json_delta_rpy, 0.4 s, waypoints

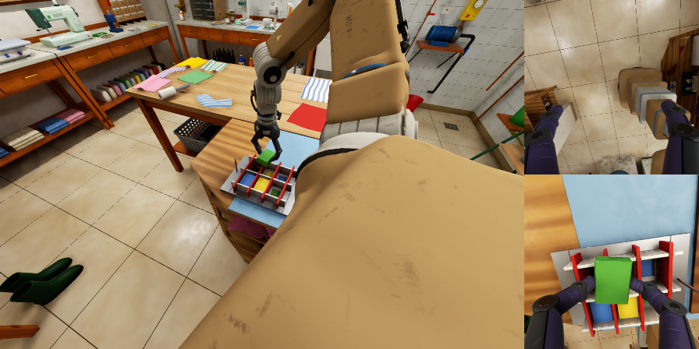R 280 -489 109, -1 -1 -100, -100 8 1, 41, tips 0 -28 146, 0 30 147. L 331 335 340, 0 0 -100, 0 -100 0, 126, tips 0 75 146, 0 -74 147. Base. Head -60 50. Camera 55 -68 566, 32 -55 -77, -87 -50 0

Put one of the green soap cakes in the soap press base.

{"right": {"position": {"x": 31.9, "y": 23.8, "z": -12.0}, "rotation": {"roll": 0.4, "pitch": -0.8, "yaw": 10.2}, "grip": 0.21, "thumb": {"thumb_x": 0.0, "thumb_y": 13.6, "thumb_z": -3.8}, "index": {"index_x": 0.0, "index_y": -20.5, "index_z": -5.7}}, "left": {"position": {"x": -0.8, "y": 0.0, "z": 0.2}, "rotation": {"roll": -0.2, "pitch": 0.0, "yaw": 0.0}}}
